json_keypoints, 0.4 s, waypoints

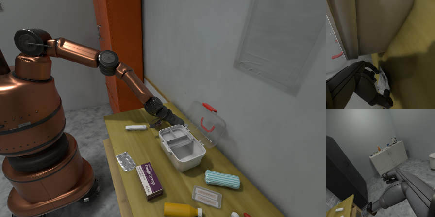R 504 2 360, 62 73 -29, 74 -66 -11, 81, tips 13 -10 103, 18 89 104, 3 90 105, -11 90 102. L 391 751 7, -31 48 -82, -84 -55 0, 31, tips 12 -10 91, 13 -69 92, 5 -37 57, -8 -35 51. Camera 985 345 589, -75 38 -54, 43 90 3
{"right": {"points": [430.0, -86.4, 394.1, 466.8, 35.0, 365.0, 541.2, -31.8, 354.3], "thumb": [12.5, -10.3, 103.3], "index": [17.8, 89.0, 104.3], "middle": [3.3, 89.6, 105.3], "ring": [-10.6, 89.9, 102.2]}, "left": {"points": [428.6, 693.3, 105.1, 370.0, 737.3, 6.8, 412.3, 764.9, 6.9], "thumb": [11.9, -9.8, 91.4], "index": [12.7, -69.3, 91.8], "middle": [5.4, -36.8, 57.3], "ring": [-8.3, -34.8, 51.0]}}

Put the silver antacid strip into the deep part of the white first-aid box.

{"right": {"points": [429.6, -86.4, 394.4, 466.5, 35.0, 365.3, 540.9, -31.8, 354.8]}, "left": {"points": [396.5, 691.3, 128.5, 341.5, 734.4, 28.1, 381.3, 760.7, 28.9], "thumb": [11.7, -11.8, 91.3], "index": [13.5, -67.5, 90.9], "middle": [5.4, -36.8, 57.9], "ring": [-8.3, -34.8, 50.9]}}
